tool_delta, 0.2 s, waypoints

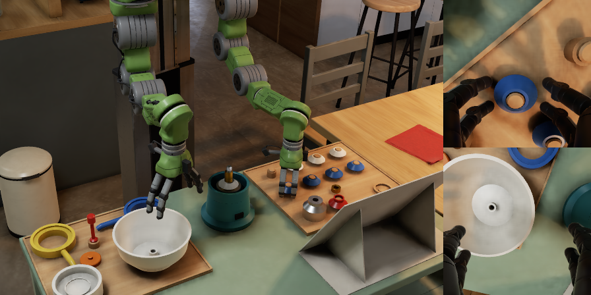R -102 961 1291, 0 100 0, 66 0 75, 126, tips 18 -74 147, 18 74 147, -18 74 147, -18 -74 147. L 229 1118 1574, 0 100 0, 16 0 99, 63, tips 19 39 146, 18 -40 146, -18 -39 146, -18 40 146. Base. Camera 1144, 1 53 85, 100 -2 0

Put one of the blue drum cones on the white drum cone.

R499500499500500501500r500500500 L500500501500499499496t500497500i500503500m500503500r500497500 B500501500
